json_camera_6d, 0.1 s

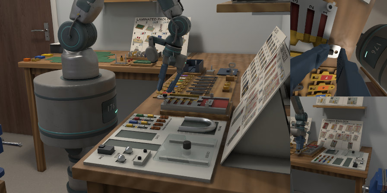R 65 -34 1329, -25 90 35, -92 -33 20, 22. Base. Camera 423, -3 -96 -29
{"arm": {"position": [0.065, -0.034, 1.329], "rotation": [-0.295, 0.274, -0.915, -0.922, -0.333, 0.197], "gripper": 0.022}, "base": [0.000, 0.000, 0.000]}

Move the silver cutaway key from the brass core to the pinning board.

{"arm": {"position": [0.065, -0.033, 1.331], "rotation": [-0.316, 0.280, -0.907, -0.917, -0.336, 0.215], "gripper": 0.022}, "base": [0.000, 0.000, 0.000]}
